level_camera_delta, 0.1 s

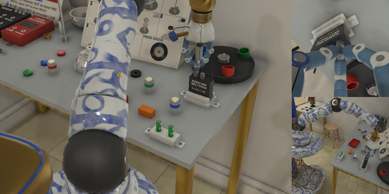R 148 600 989, -1 100 0, 6 0 100, 9, tips 0 -12 147, 10 6 146, -12 7 147. Base. Camera 1507, -1 59 81, 100 1 0

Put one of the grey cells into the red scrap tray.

R495467501501500500491t500510495i489493493m512493493 B500500500
